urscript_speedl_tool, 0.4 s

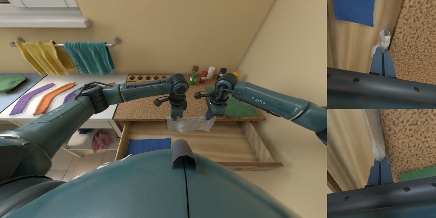R 227 453 329, -1 100 0, 0 0 100, 2. L 57 455 326, 1 100 0, 1 0 100, 2. Base. Camera 1272, 0 76 65, 100 0 0

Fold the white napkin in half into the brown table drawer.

speedl(in_tool([-0.001, 0.000, 0.036, 0.00, 0.00, 0.00]), a=5) # right
rq_move(253) # right
speedl(in_tool([0.000, -0.001, 0.035, 0.00, -0.01, -0.02]), a=5) # left
rq_move(254) # left
set_base([0.000, 0.000, 0.000])
